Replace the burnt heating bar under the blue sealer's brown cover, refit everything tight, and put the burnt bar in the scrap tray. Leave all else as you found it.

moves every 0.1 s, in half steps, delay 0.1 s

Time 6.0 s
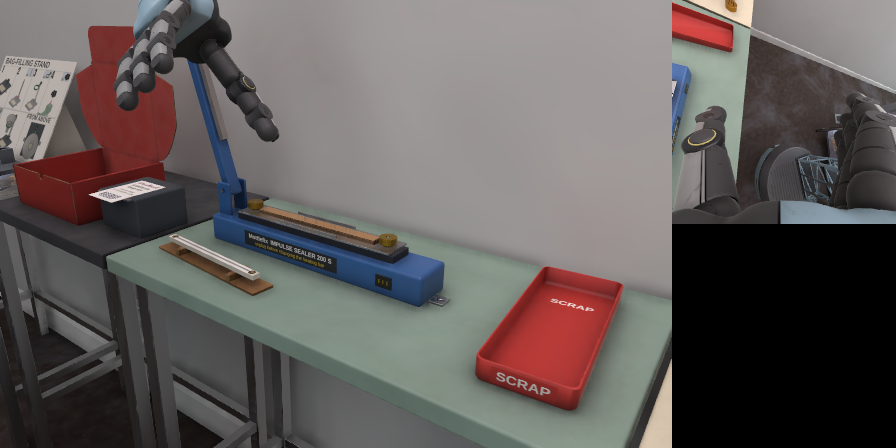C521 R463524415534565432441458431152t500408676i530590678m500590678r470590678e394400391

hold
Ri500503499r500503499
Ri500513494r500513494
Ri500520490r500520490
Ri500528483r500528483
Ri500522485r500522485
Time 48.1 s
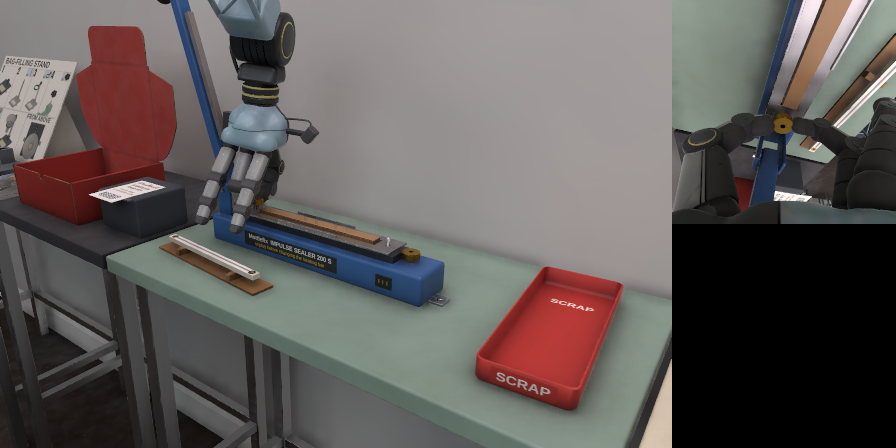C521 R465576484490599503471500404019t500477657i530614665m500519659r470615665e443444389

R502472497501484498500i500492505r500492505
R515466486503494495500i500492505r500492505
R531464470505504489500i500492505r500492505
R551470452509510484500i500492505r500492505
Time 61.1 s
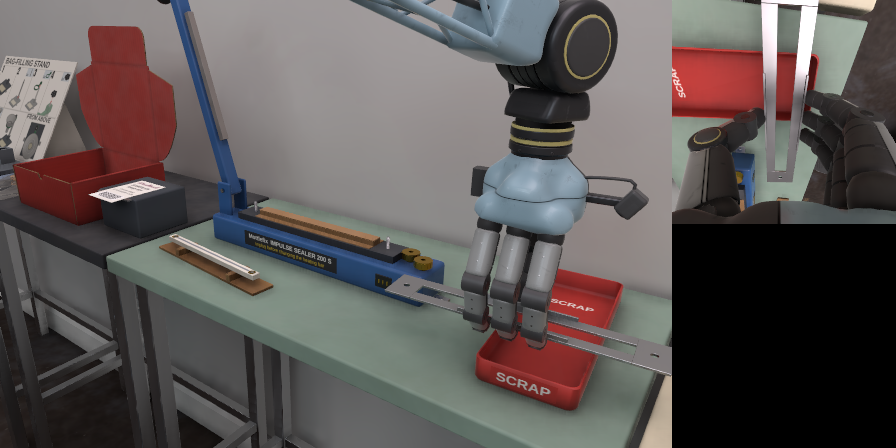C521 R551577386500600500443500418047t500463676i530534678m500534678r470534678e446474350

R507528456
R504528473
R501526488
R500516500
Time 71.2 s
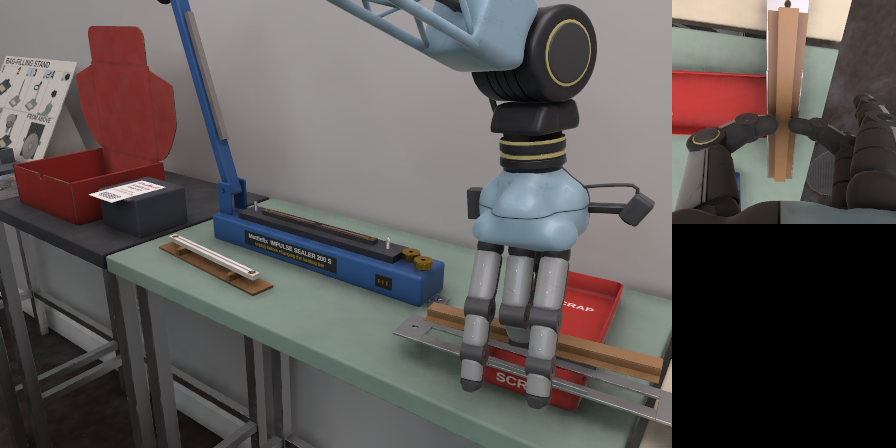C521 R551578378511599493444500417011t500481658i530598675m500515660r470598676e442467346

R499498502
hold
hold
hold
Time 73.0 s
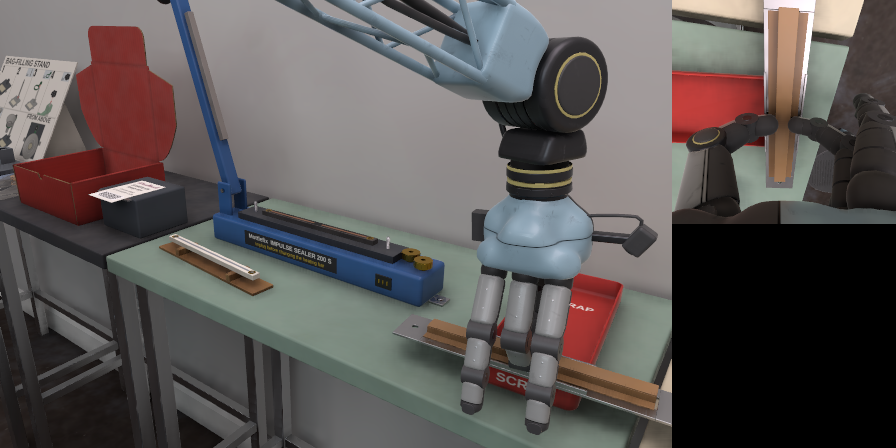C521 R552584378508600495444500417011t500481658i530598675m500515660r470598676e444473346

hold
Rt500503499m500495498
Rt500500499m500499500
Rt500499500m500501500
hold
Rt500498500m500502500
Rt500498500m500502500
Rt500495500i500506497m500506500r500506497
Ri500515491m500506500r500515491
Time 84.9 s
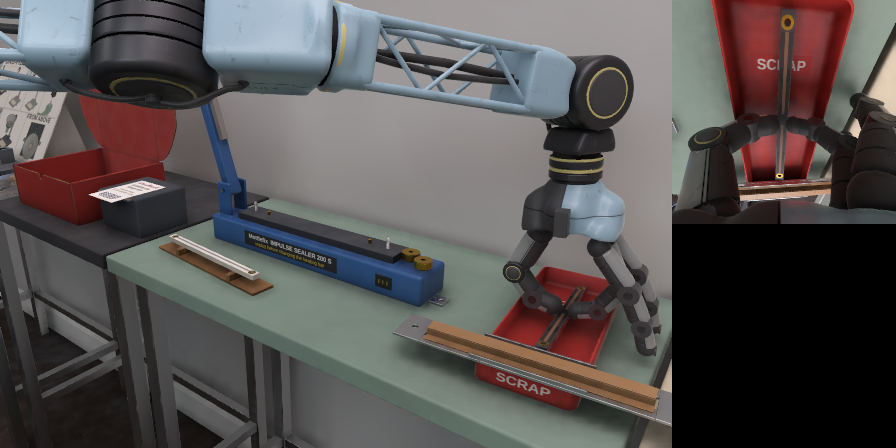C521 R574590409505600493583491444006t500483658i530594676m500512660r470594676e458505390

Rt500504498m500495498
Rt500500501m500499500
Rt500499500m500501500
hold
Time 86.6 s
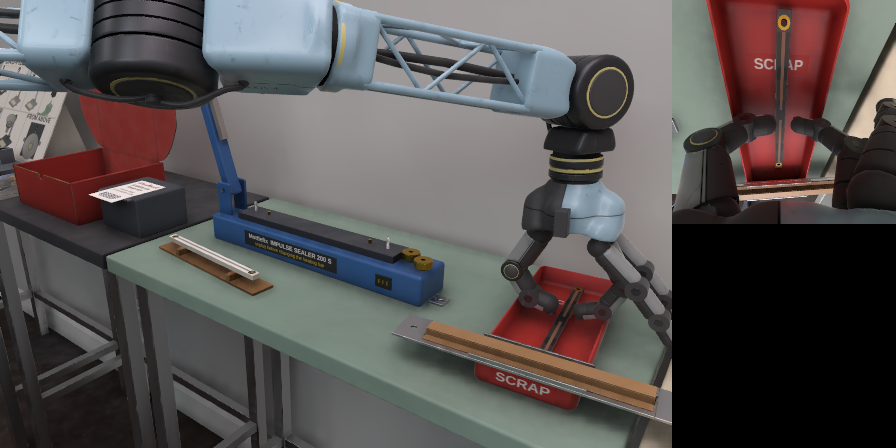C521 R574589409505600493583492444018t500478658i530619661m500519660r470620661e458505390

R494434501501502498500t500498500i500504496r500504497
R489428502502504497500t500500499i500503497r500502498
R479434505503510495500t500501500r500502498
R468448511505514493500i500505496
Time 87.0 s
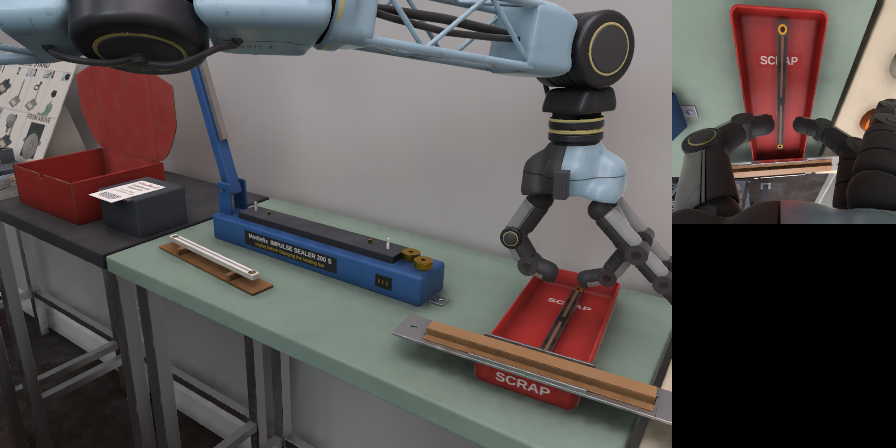C521 R571575410508599493580490441022t500476658i530620661m500521661r470622659e456492380

R462456512505514493500i500505496r500504497
R456466513507518490500
R447476519510522490500i500503497r500502498
R439484521510524490500
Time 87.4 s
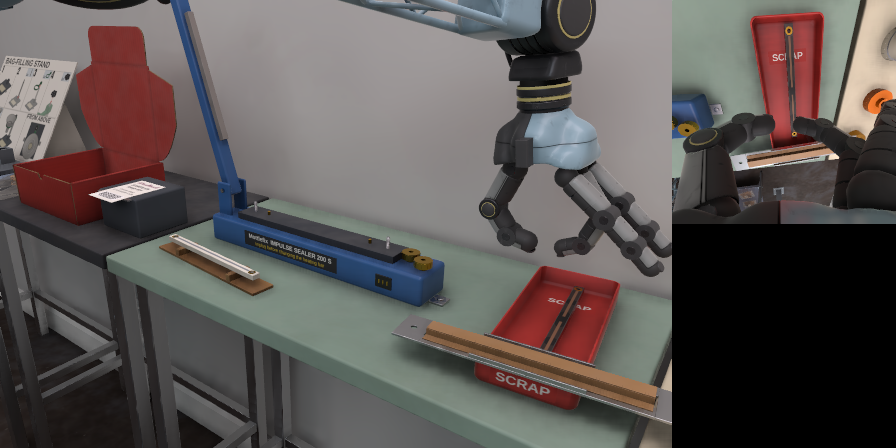C521 R562568413514599496571487431021t500477658i530624658m500521661r470625657e451478364

R435486523509526487500
R428490525510528485500
R422492528512530484500
R419496528512534484500
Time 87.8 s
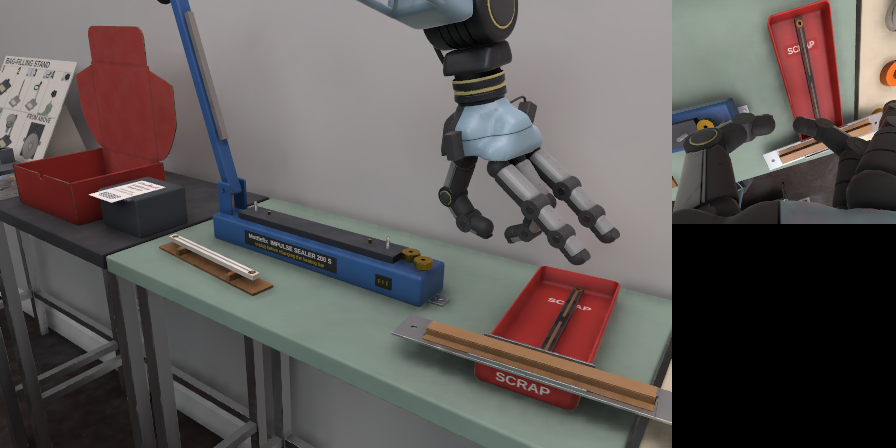C521 R550566417523597498557485419021t500477658i530625657m500521661r470624657e446467354

R415496531513536485500
R411496533515536486500
R407496532515536489500
R404496535515538493500
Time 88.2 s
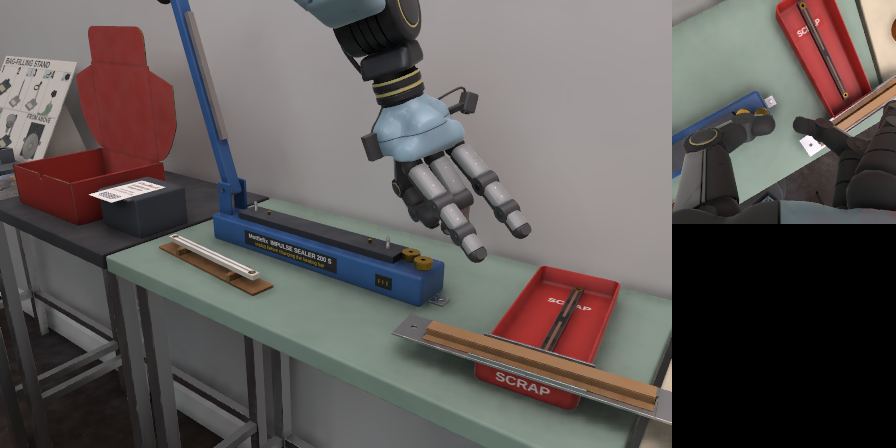C521 R532565424534594499532488406021t500477658i530625657m500521661r470624657e437451349

R400498537516540499500
R396498539518542503500
R396500539518544505500
R396500539516544509500e486468517
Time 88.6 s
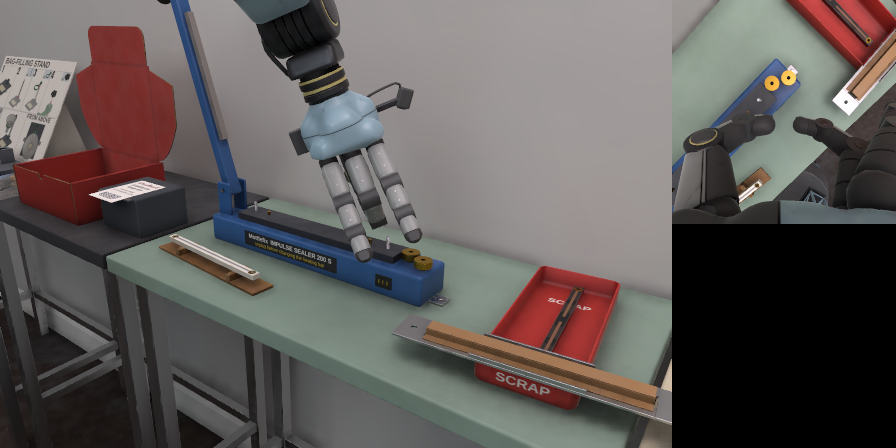C521 R511565432536593500503499400021t500477658i530625657m500521661r470624657e431438352

R395502541511544512500e492476521
R395504541508544516500
R397506542506544519500
R398506541505544521500
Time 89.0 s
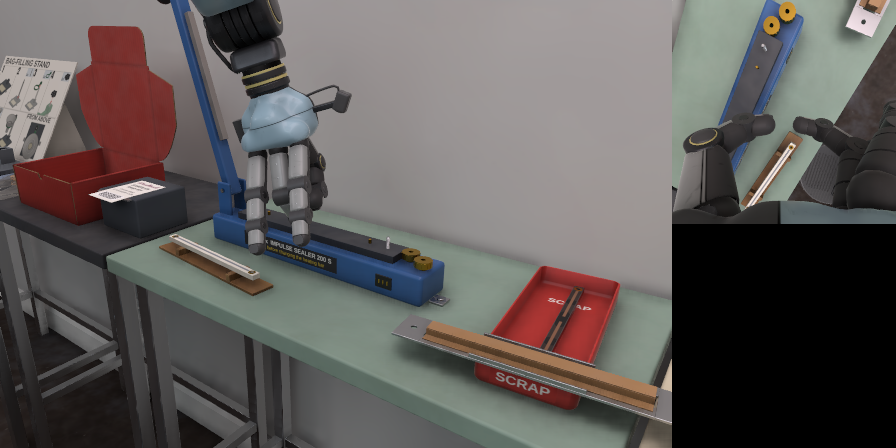C521 R488566440528596498471506405021t500477658i530625657m500521661r470624657e428431356

R400508542505544521500e506496529
R404512540505542521500
R414524535505538521500
R429536531503532517500
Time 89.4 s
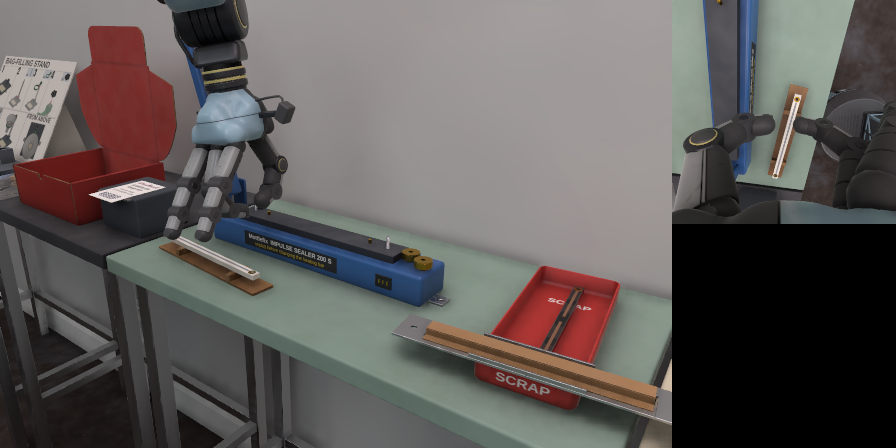C521 R467568447514599495442504418021t500477658i530625657m500521661r470624657e428429363

R449550523502522511500
R467556516501514508500
R483552507501508506500
R492542504e524532505
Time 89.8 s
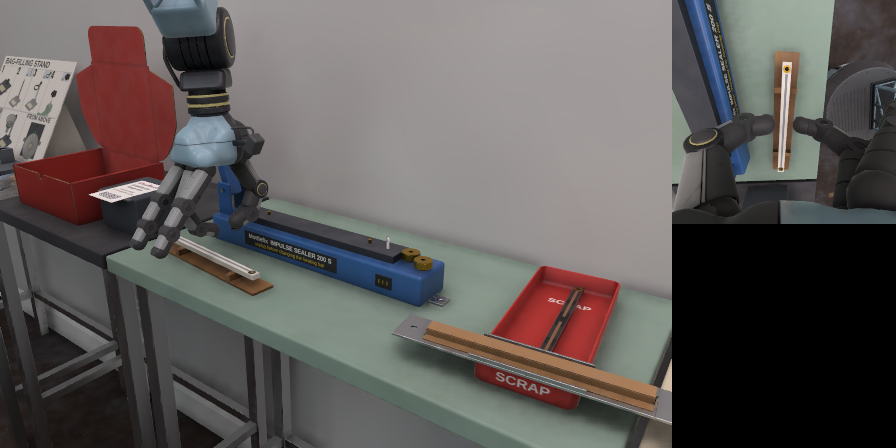C521 R457579451506600495430500428021t500477658i530625657m500521661r470624657e433433369

R497524500e516520499
Re505508496
R500500500
hold
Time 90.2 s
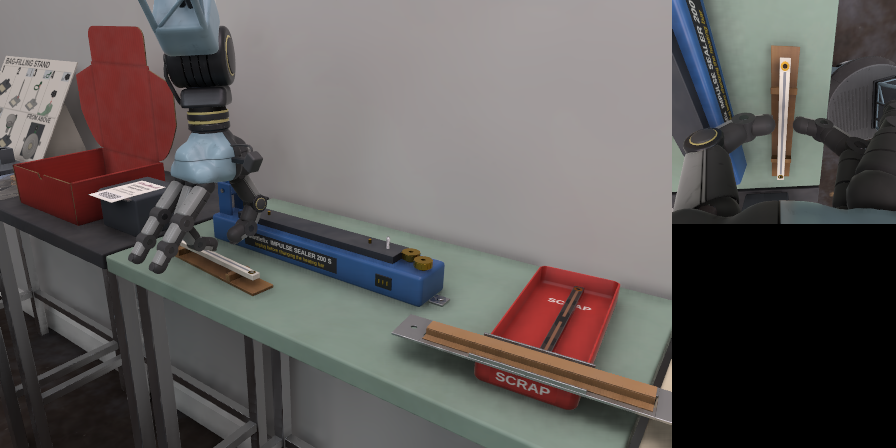C521 R457583452505600495430500429021t500477658i530625657m500521661r470624657e436438370

hold
hold
R485502514
R469508530
R464514533500498500500
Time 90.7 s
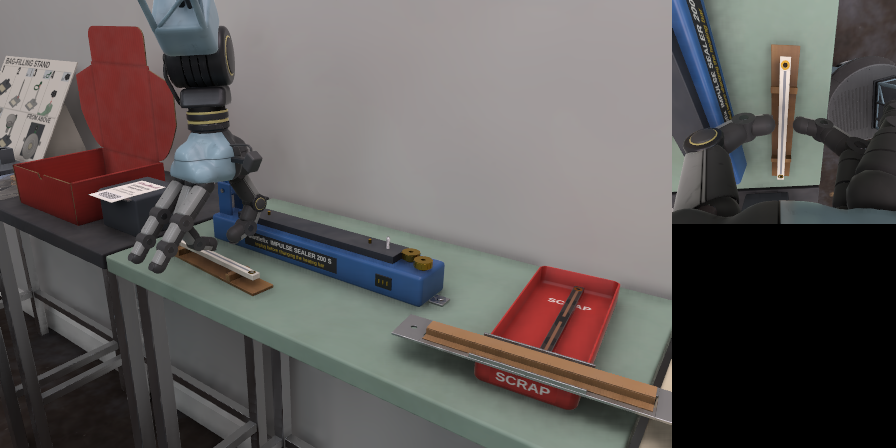C521 R455583453505600495430500429021t500477658i530625657m500521661r470624657e437438373

R470520528
R482526515
R494528505
R499518502
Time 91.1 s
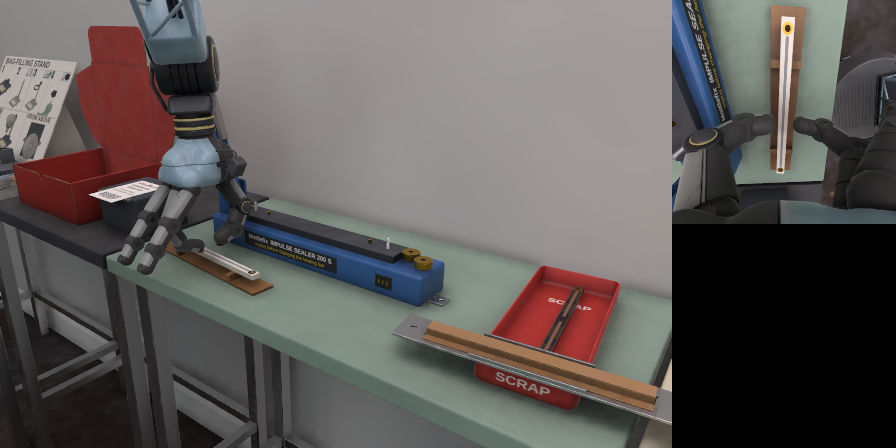C521 R450588458505600495430500428021t500477658i530625657m500521661r470624657e439440378

hold
hold
hold
Rt500502500m500498500
Rt500505500m500494500
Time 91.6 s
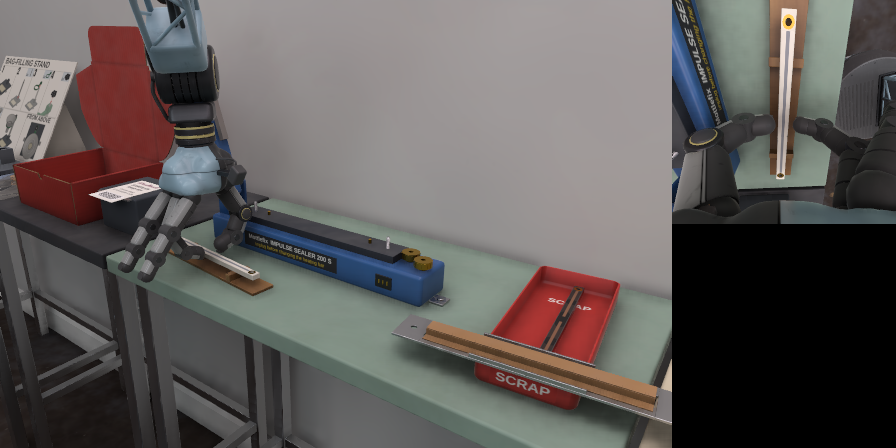C521 R450590458505600495430500428021t500477658i530625657m500521661r470624657e440441378

hold
Rt500504500m500494500
Rt500503500m500494500
Rt500503500m500494500
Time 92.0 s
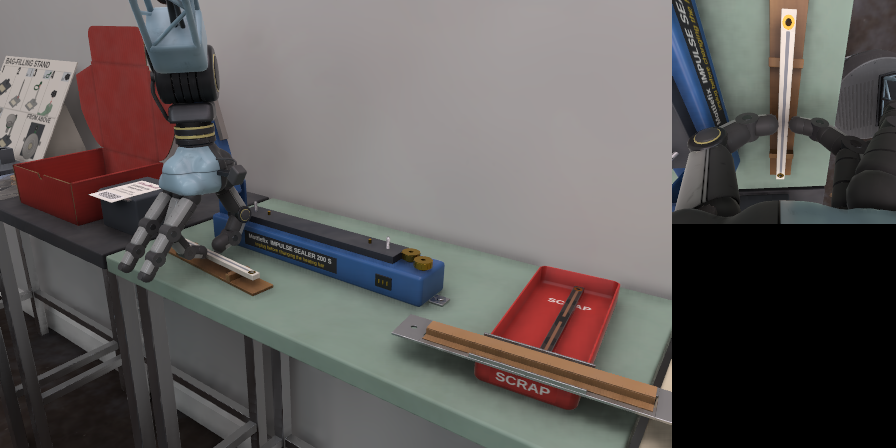C521 R450590458505600495430500428011t500481658i530625657m500516661r470624657e440441378

Rt500504500m500494500
Rt500500499m500499499
Rt500502498i500498502m500495497r500498502
Rt500504496i500493506m500491494r500493506
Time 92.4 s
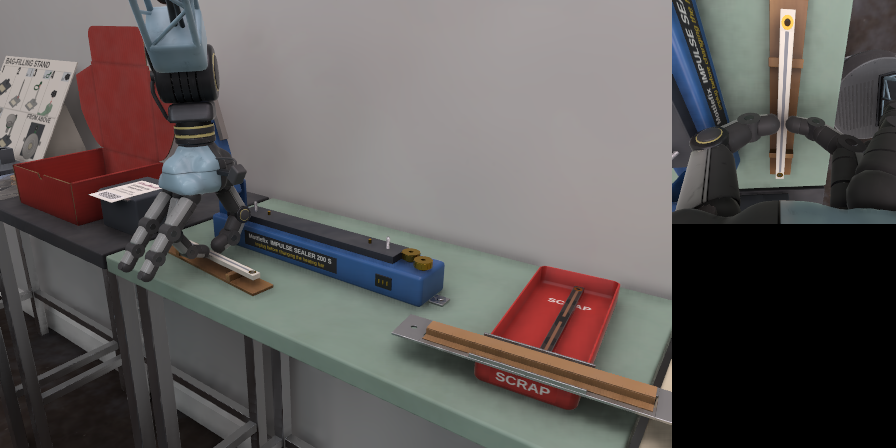C521 R450590458505600495430500428006t500482659i530625657m500512661r470624657e440441378

R500498500t500506496m500489494
R500480500i500492506r500492506
R500458500t500508496i500492506m500489494r500492506
R503438500i500492506r500492506e475464477
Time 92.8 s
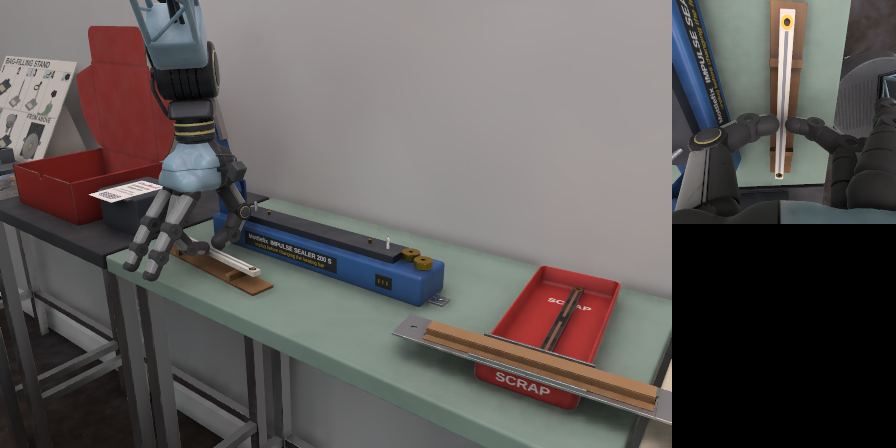C521 R450586458505600495430500428006t500482658i530616664m500512660r470615665e438438377

R512426501504498498500i500492505r500492505
R533424501506498495500i500492505r500492505
R555432505509496491500i500492505r500492505
R580456508512494489500i500492505r500492505
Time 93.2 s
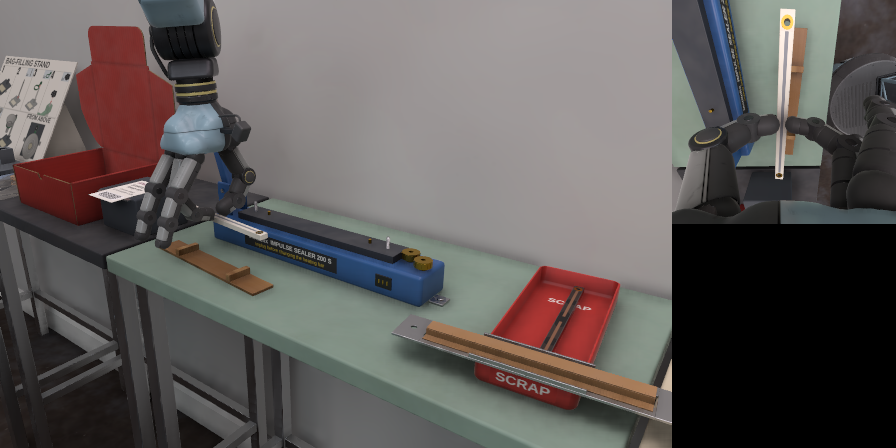C521 R454572459508600498431504427006t500482659i530607670m500512660r470607670e432431372

R600478507512494489500i500492505r500493504e505520465
R611494510506492495500
R612502511498492503500
R604510512489494509500
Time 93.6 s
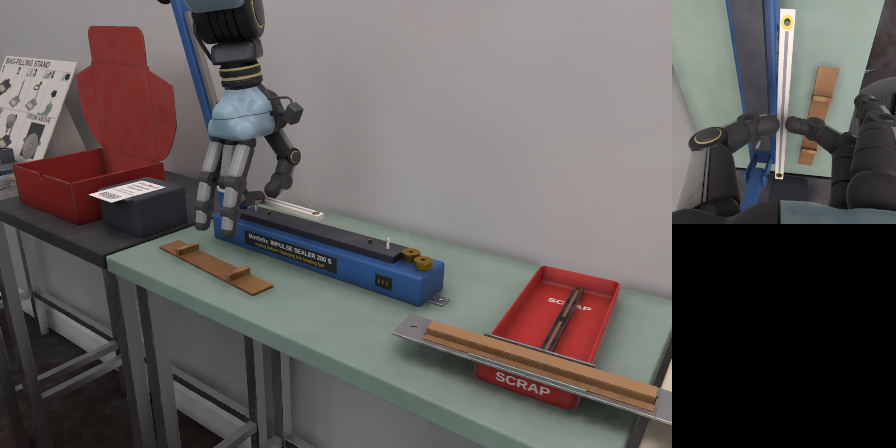C521 R475568461512599504436511424006t500482659i530599675m500512660r470599675e433434366

R591516510485494511500r500498501
R560524508488496506500
R531530505493498503500
R509520501
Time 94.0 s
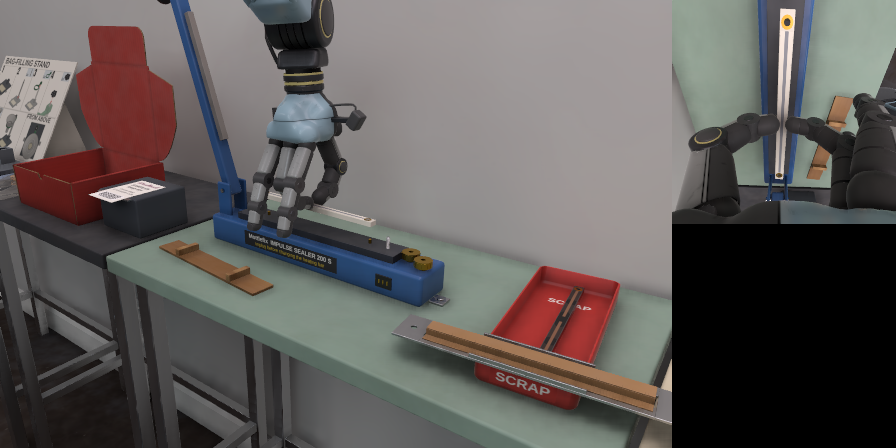C521 R492572462505600496438500421006t500482659i530598675m500512660r470598676e443448374

hold
hold
hold
hold
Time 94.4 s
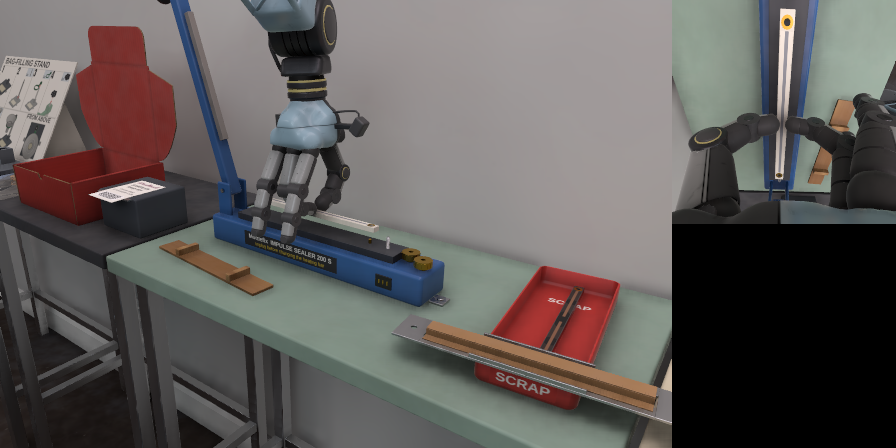C521 R492573462505600496438500421006t500482659i530598675m500512660r470598676e443448374

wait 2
R500500500
R500504497
R500508497
R500512500
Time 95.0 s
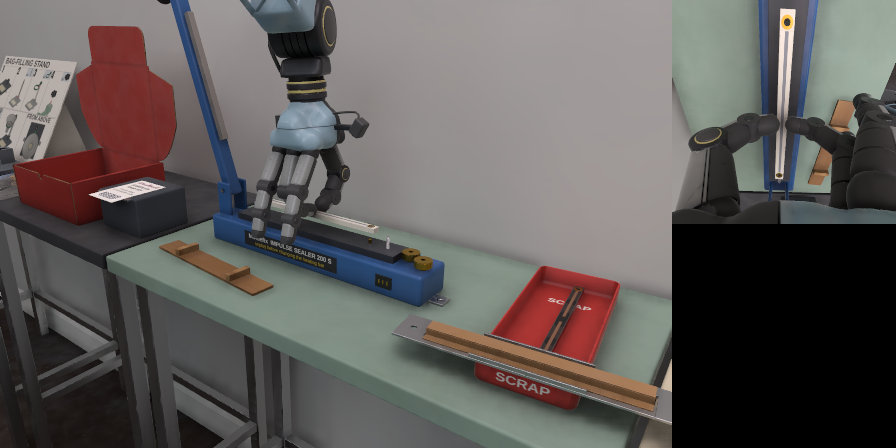C521 R492574462506600496438500421006t500482659i530598675m500512660r470598676e443448374

R499514502
R500516500
R500514500
R500514500
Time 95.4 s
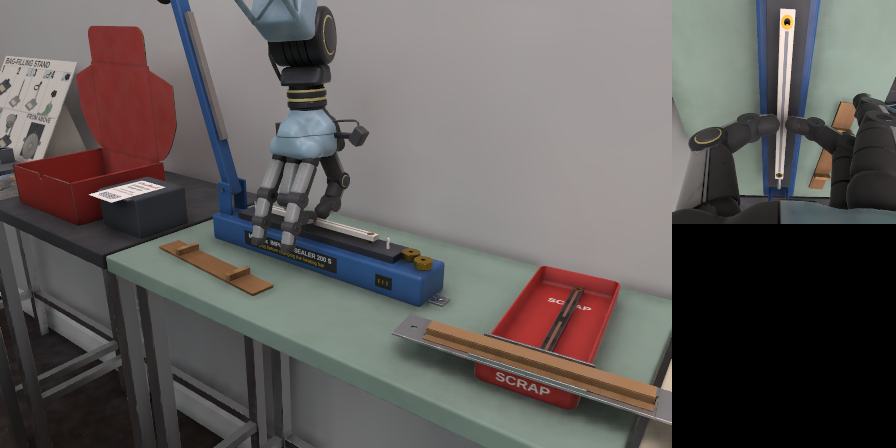C521 R492577462506600496438500421006t500482659i530598675m500512660r470598676e444450375

hold
hold
hold
hold
hold
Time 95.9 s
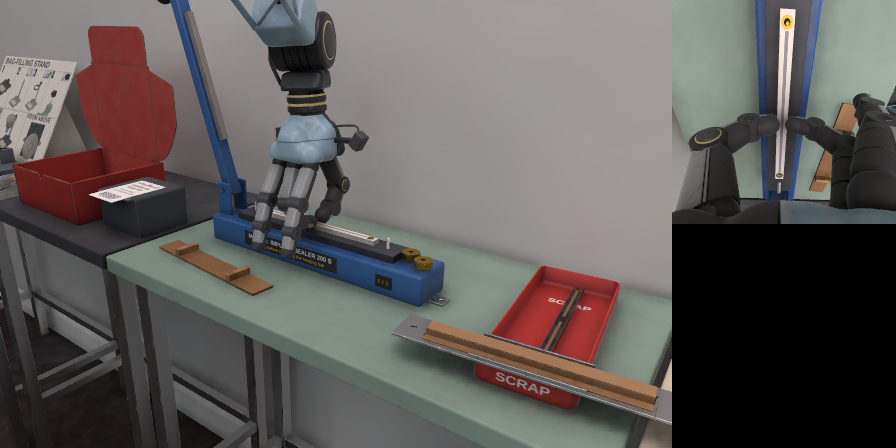C521 R492578462506600496438500421006t500482658i530598675m500512661r470598676e445451375

hold
R501502498
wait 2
Rt500504498m500494497
Rt500500501m500499500
Rt500499500m500501500
hold
Rt500498500m500502500
Rt500498500m500502500
Rt500494500i500502499m500506500r500502499
